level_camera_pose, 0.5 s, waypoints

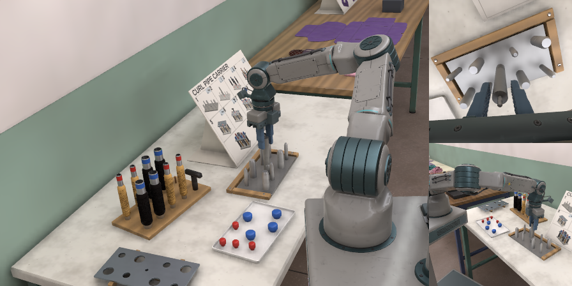R 82 790 1505, 0 100 -1, 67 0 75, 31. Base. Camera 906, -5 46 89, 99 10 0
R520698626500600499567500575031 B500500500

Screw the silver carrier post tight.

R520698626500600499566501575000
